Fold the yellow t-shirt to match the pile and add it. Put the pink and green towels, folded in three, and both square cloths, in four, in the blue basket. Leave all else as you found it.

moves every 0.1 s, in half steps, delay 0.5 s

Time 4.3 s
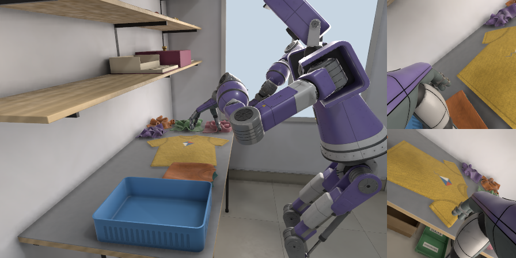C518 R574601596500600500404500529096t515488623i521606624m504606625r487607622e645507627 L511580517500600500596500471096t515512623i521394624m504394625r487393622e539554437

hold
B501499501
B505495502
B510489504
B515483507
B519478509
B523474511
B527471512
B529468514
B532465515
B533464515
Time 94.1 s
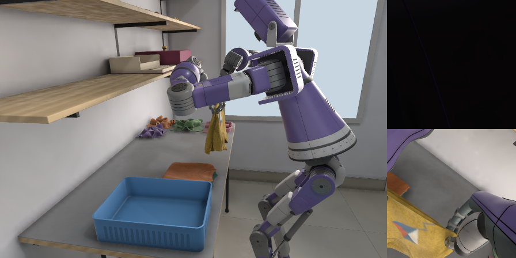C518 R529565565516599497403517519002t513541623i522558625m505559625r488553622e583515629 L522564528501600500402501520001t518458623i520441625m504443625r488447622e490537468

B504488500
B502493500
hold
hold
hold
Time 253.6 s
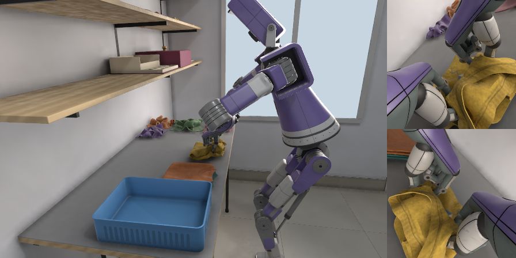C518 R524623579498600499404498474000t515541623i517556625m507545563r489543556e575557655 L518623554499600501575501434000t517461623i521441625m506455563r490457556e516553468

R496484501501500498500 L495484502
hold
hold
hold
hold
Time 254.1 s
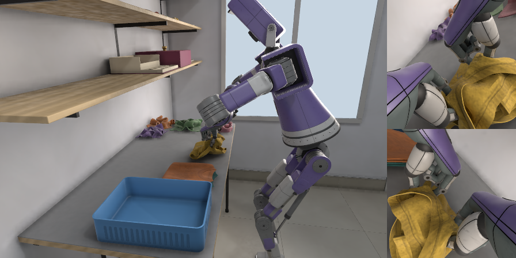C518 R522616580500600500403500474000t515541623i517556625m507545563r489543556e573554656 L516616555500600500576500435000t517461623i522441625m506455563r490457556e514548468

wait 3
R502510501 L503510499
R504520501 L505520498
R506524500499500502500 L508524496502500501500
R506526500 L508526496
R506526500501500503500 L505524498501500503500
R506524500 L505524498
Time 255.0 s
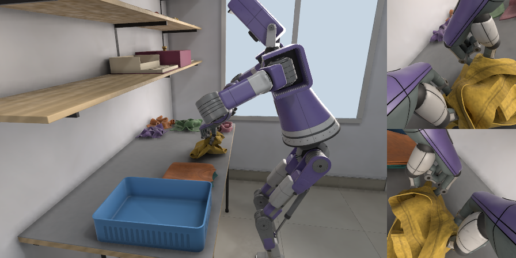C518 R522614580500600500403500474000t515541623i517556625m507545563r489543556e572553656 L516615555500600500576500435000t517461623i522441625m506455563r490457556e514548468

R506524500499500502500 L505524498
R506526500 L506526496502500501500
R508524501499500502500 L506524496
R506524500499500502500 L506524496e506512502
R506524502499500502500 L505524498501500503500e503510503
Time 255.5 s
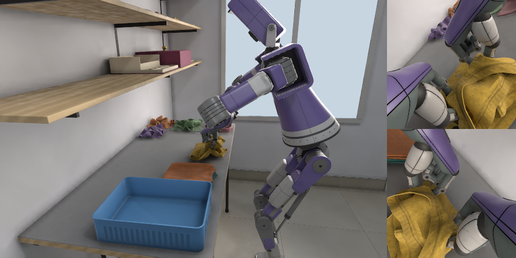C518 R524621580499600500403499474000t515541623i517556625m507545563r489543556e574557655 L517621555499600501576501435000t517461623i522441625m506455563r490457556e516552468

R506524500t503519492 L505522498
Rt502514494i502483493m500500502r501499502 L503514499
R500506500t501501499i500496498m499499507r501499505 L500506500
Rt500492502i498505501m499499506r501497509 Lt500486495i497518493m500500502r500501502
Rt500491502i498507501m500499508 Lt499497499i496507497m500501506r500501505
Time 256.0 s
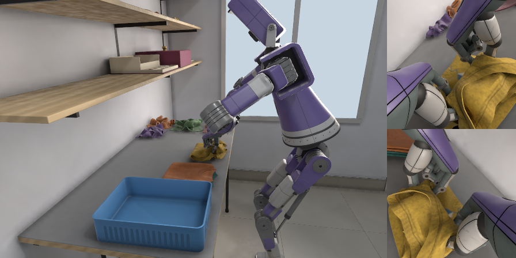C518 R525627580497600500403497474000t515541623i517556625m507545563r489543556e577560655 L519627554498600502576502435000t517461623i522441625m506455563r490457556e518556468

Rt500491502i498507501r500499505 Lt499506501i497499500m500503509r500502509
Rt500495501 Lt500506501i498498500m500501505r500502508
Rt500499500i499503500m500500502 Lt500505501m500500503r500501505
Rt500499500i499504500 Lt500506501i498496501m500500502
Rt500497500i499506500 Lt501506501i499495501m500500502r500500501
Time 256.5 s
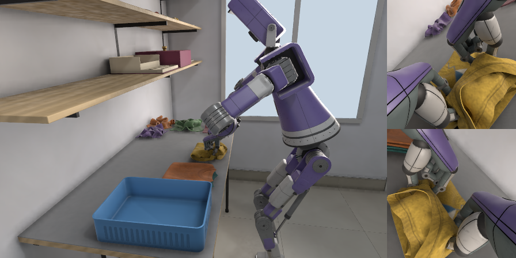C518 R526630580497600499403497474000t515537624i516558625m506544569r490541563e577561654 L519630554498600502576503435000t515462623i518440625m506455564r490458557e519557468

Lt500504500i499495500m500500502
Ri499504500 Lt500501500i499496500m500499502
Lt499499500
Ri500501500 Lt500499500
Rt501496500i500504500 Lt500502500i500496500
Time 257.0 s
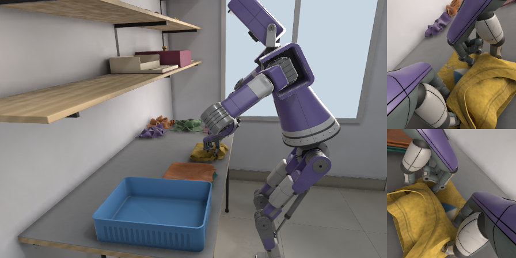C518 R526630580497600500403497474008t515531625i515564625m507543575r490540566e577561654 L519630554498600502576503435009t515471625i515437626m506457572r490460566e519557468

Li500495499
Rt500497500
Lt500502500
Rt500497500i500504501 Lt500504500i500496500
Rt500496500i500505501 L500502500t500504500i500498501
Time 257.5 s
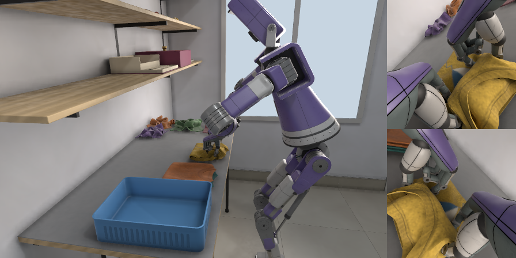C518 R526630580497600500403497474013t515528625i515568625m507543575r490540566e577561654 L519630554498600502576503435013t515473625i515432626m507457574r490460566e519557468

Ri500505500 Li500499501
Lt500502500
Rt500498500 Lt500503500i500499500
Rt500496500i500505500 Lt500505500i500497500
Lt500504500i500496500
hold
